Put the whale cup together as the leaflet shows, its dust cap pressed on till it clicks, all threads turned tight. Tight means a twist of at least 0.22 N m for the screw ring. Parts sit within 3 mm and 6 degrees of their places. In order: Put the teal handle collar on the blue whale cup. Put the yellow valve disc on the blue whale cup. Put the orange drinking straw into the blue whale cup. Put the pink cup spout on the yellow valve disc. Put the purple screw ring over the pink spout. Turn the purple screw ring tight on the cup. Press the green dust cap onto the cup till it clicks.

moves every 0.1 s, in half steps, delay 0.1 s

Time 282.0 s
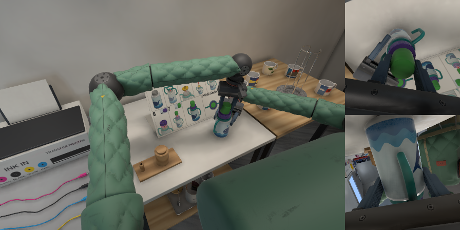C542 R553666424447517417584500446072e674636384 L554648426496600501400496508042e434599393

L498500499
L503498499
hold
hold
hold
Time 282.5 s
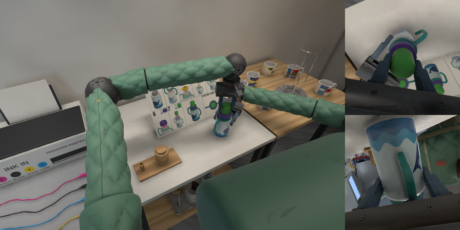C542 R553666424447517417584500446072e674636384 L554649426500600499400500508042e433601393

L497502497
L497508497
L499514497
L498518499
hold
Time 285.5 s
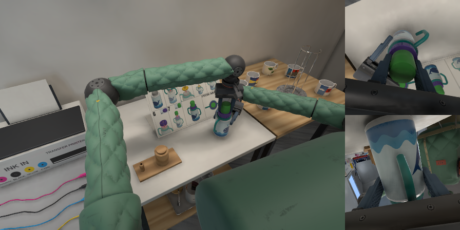C542 R553665424447517417584500446072e674636384 L554650426500600500400500508042e432601393

L499484497
hold
hold
L499488497
R499506497503500499528 L499492497500500500518
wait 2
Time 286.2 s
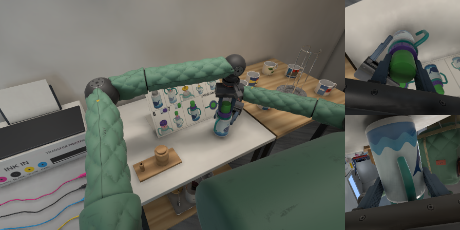C542 R553665424447516417584500446072e674636384 L554649426500600500400500508042e432601393

hold
hold
hold
R502496501 L499494497
R513488518 L499470497
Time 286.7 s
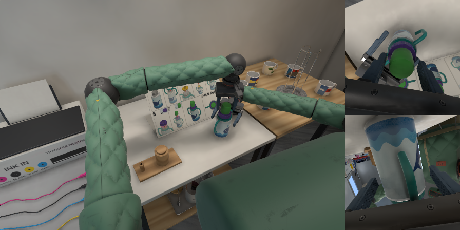C542 R553666424447517417584500446100e674636384 L554649426500600500400500508060e433601393

R526476540 L497444497
R537466561 L497418497e508466497
R541462567 L497410497e510460495
R534468556 L499420497e514466497
R522478536 L499450497e511486500
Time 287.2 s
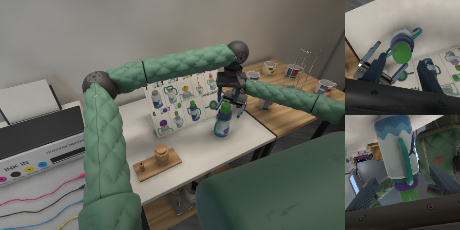C542 R561661435447518417584500446100e672633385 L554634426500600500400500508060e433593392

R511488517 L498472499e510496502
R502492505
R499498497
R499496497
hold
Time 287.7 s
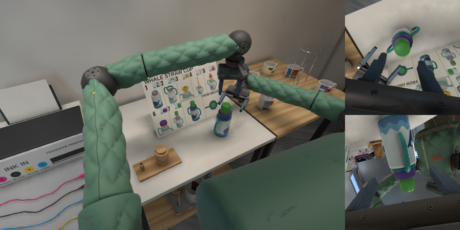C542 R564658440447517417584500446100e671632386 L554627426500600500400500508060e434589391

hold
hold
hold
hold
hold
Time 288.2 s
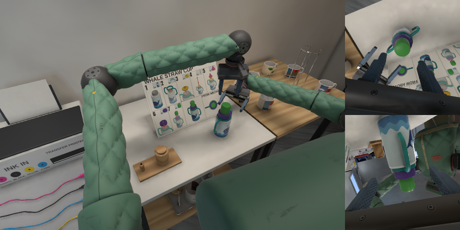C542 R564658440447517417584500446100e671632386 L554627426500600500400500508060e434589391

hold
hold
hold
hold
hold
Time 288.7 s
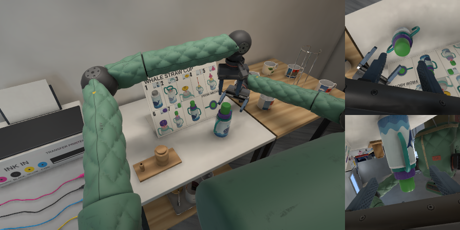C542 R564658440447517417584500446100e671632386 L554627426500600500400500508060e434589391

done
